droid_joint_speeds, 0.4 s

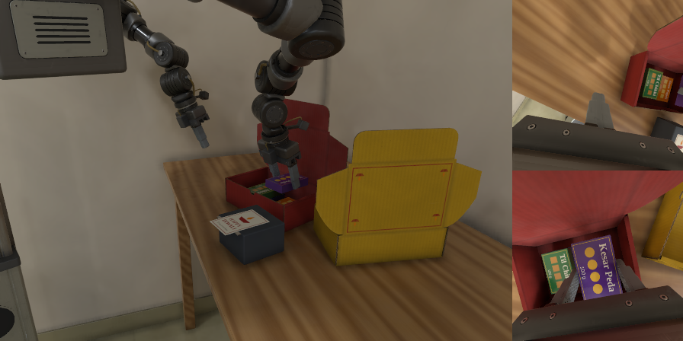R joints 75 10 -114 79 -55 -26 -22, 571 -99 103, 30 -1 -95, -1 -100 0, 64. L joints 81 38 -118 106 -40 -26 -31, 516 216 148, 30 -20 -93, -1 -98 20, 0. Torso joints 895. Base. Camera -111 -777 475, 61 72 -34, 76 -65 0

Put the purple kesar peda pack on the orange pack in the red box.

[-0.21, -0.11, -0.08, -0.36, 0.24, 0.03, -0.22, 0.47, 0.00, 0.00, 0.00, -0.01, 0.00, 0.01, -0.01, 0.97, 0.000, 0.000, 0.000, 0.000]
